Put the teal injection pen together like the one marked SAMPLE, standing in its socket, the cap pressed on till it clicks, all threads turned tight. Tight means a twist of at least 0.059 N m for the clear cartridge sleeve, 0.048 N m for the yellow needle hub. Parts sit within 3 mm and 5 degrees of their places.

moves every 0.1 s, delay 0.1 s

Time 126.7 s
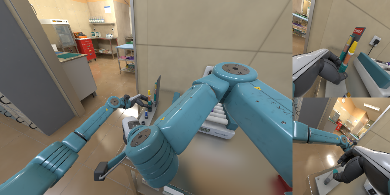C536 R481584302480597517478479595032t515523624i524570625m506571626e554533311 L505597364590542485484500401010t515466623i521443624m504439625e428582281 E490536

hold
hold
R498503501497500497500
R498507502495500493500
R498512502493500491500
R498515502492500490500
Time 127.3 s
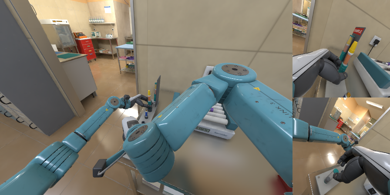C536 R481586302486598512477485596032t515523624i524570625m506571626e554533311 L505597364590542485484500401010t515466623i521443624m504439625e428582281 E490536

R498519502492500490500
R497522501492500491500
R498519500495500495500
R499512500498500498500
R499506500
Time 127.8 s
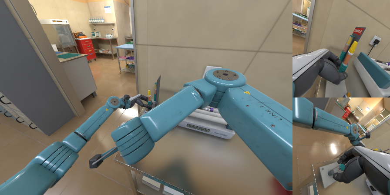C536 R480595302500600500476500597032t515523624i524570625m506571626e551538312 L505597364590542485484500401010t515466623i521443624m504439625e428582281 E490536

R499502500
hold
Rt500504500i500498500m500497500
Rt500506500i500495500m500494500
Rt500506500
Rt500505500i500495500m500494500
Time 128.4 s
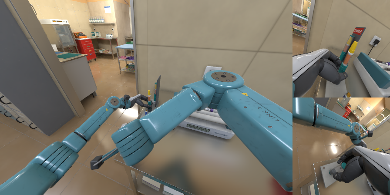C536 R480596302500600500476500597025t515527625i524568625m506567626e551538312 L505597364590542485484500401010t515466623i521443624m504439625e428582281 E490536

Rt500505500i500495500m500494500
Ri500495500m500494500
Rt500504500i500495500m500494500
Rt500499500i500495500m500499499
Rt500502499i500499500m500498499
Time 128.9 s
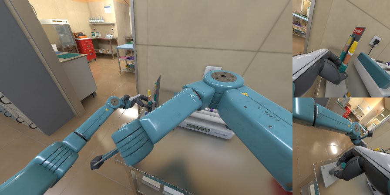C536 R480596302500600500476500597015t515531625i524561626m506561626e551538312 L505597364590542485484500401010t515466623i521443624m504439625e428582281 E490536

Rt500507498i500499499m500496498
Rm500497499
Rt500506499
Lt501493498i500503499
hold
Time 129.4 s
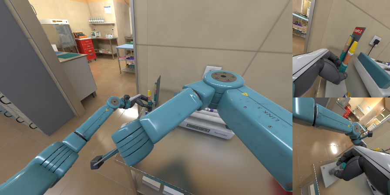C536 R480596302500600500476500597014t516531625i524561625m507561626e551538312 L505597364590542485484500401010t515466623i521443624m504439625e428582281 E490536

hold
R499495500
R499489500e501490500
R500484500
R500480501
R500472502500499500500m500496499
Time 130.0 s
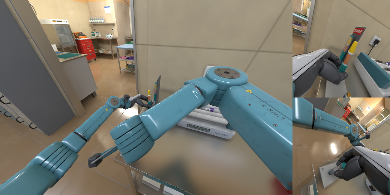C536 R481591302500600500476500597014t516531625i524561625m507561626e551533311 L505597364590542485484500401010t515466623i521443624m504439625e428582281 E490536

R502465505500498500500i499498500
R505460510500497500500t500506499
R508457516500497499500t500506498e522478496
R511459524500497499500e527480495
R514463530500497500500e530484494
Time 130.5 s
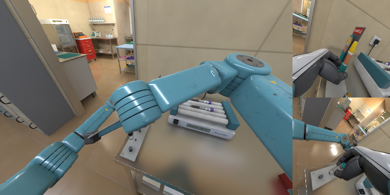C536 R484571308500600500472500596014t516531625i524561626m507561626e561524309 L505597364590542485484500401010t515466623i521443624m504439625e428582281 E490536

R517470535500497500500
R517475539500497500500
R517481543500497500500
R517486545500497500500
R516491546500497500500
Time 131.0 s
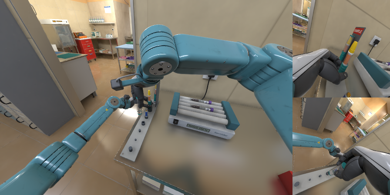C536 R493558328500600500466500594014t516531624i524561626m507561626e574523307 L505597364590542485484500401010t515466623i521443624m504439625e428582281 E490536

R514493547501497500500
R512496549501497500500
R510498549
R507501546501498500500e496504502
R504502541501497500500e492503503
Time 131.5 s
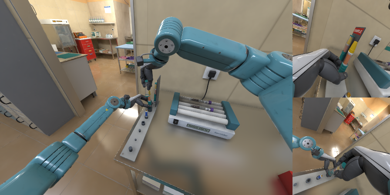C536 R500555353500600499462501593014t516531624i524561626m507561626e576526307 L505597364590542485484500401010t515466623i521443624m504439625e428582281 E490536

R502502530e493501502
R501502519e494502502
R500500508
hold
hold
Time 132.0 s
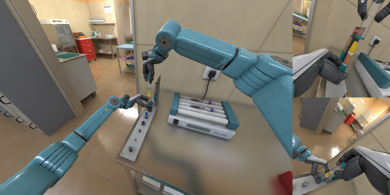C536 R502556364500600500460500592014t516531624i524561626m507561626e574527308 L505597364590542485484500401010t515466623i521443624m504439625e428582281 E490536

hold
R499500500
R498500500501499498500t500509497i500496498m499494497
R496501500503499495500t500513496i499494497m499492496
R496503500504500495500t500514496i499494498
R497508500
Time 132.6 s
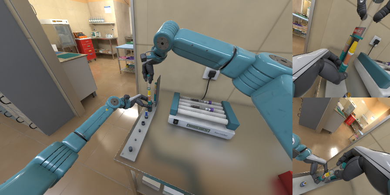C536 R501556364505600503459499591013t516532624i524560625m506560625e572526308 L505597364590542485484500401010t515466623i521443624m504439625e428582281 E490536

R499511500m500493497
R500514500
R500515500
R500516500
R500516499
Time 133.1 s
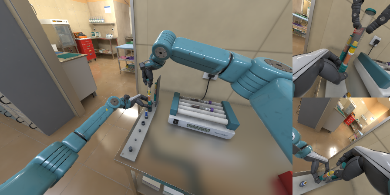C536 R502563364505600504459498591013t516532624i524560625m506560625e574530309 L505597364590542485484500401010t515466623i521443624m504439625e428582281 E490536

R500515500
R501521500
R501525500 Li499504499m501508496
R502528500499500499500e505510500
R501522501
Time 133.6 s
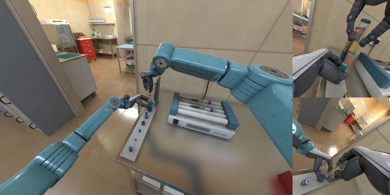C536 R502573364505600504459499591013t515532624i524560625m506560625e575534309 L505597364590542485484500401010t516466623i521443625m505439625e428582281 E490536

R499508500
hold
hold
hold
R500503500
R500506500
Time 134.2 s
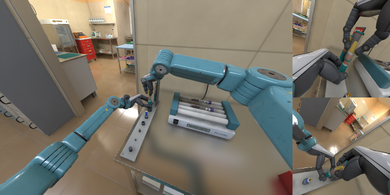C536 R502575364505600504459499591013t515532624i524560625m506560625e576535309 L505597364590542485484500401010t516466623i521443625m505439625e428582281 E490536

R500508499501500501500
R500508499
hold
R499502500
hold
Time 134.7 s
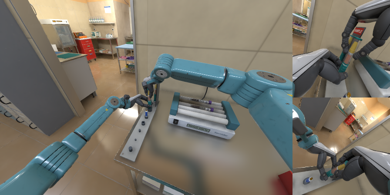C536 R503578364504600505459497591013t515532624i524560625m506560625e577537309 L505597364590542485484500401010t516466623i521443625m505439625e428582281 E490536

hold
hold
R499502500
R499504500
R499506500
R500507500
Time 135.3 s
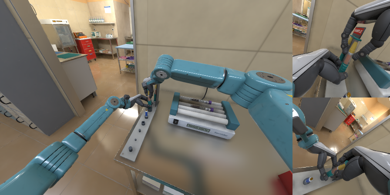C536 R503579364504600505459497591013t515532624i524560625m506560625e577538309 L505597364590542485484500401010t516466623i521443625m505439625e428582281 E490536

R500509500
R500510500
R500510500
R500509500
R500507500 Lt499493498
R500504500
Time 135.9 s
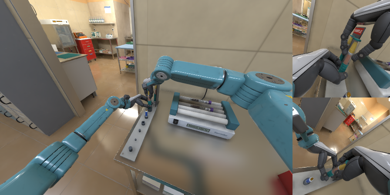C536 R503580364504600505459496591012t515532624i524559625m506560625e577538309 L505597364590542485484500401010t516466623i521443625m505438625e428582281 E490536

R500502500
R499499500
R499498500
R499496500
hold
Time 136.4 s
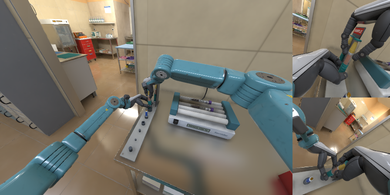C536 R503579364504600505459498591013t515532624i524560625m506560625e577538309 L505597364590542485484500401010t515466623i521443625m505439625e428582281 E490536

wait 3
R499498500t500510497i499496498m500495498 Lt500495498i500502499m500506497
Rt500503499i500499499m500498499 Lt500498500i500501500m500502499
Rt500499500i500501500m500501500 Lt500501500i500499500m500499500
Rt500499500i500501500m500501500 Lt500501500i500499500m500499500
Rt500499500i500502501m500502500 Lt500502500i500498500m500498500
Rt500498500i500503500m500503500 Lt500502500i500498500m500498500
